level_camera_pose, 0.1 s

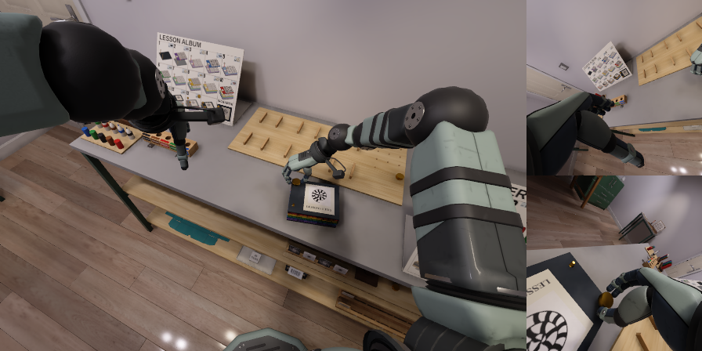R 104 582 456, -1 100 -1, -99 -1 10, 27, tips 13 19 104, 20 59 105, 5 59 105, -9 34 55. L -148 304 322, 0 100 0, 21 0 -98, 81, tips 13 10 103, 18 -89 104, 3 -89 105, -11 -90 102. Base. Camera 1457, 0 77 63, 100 0 0
R526645364499600499401499510027t500500500i500500500m500500500r500500500 L463576331500600500521500402081t500500500i500500500m500500500r500500500 B500500500

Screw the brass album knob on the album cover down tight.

R526646364499600499401499511018t500505500i500495500m500495500
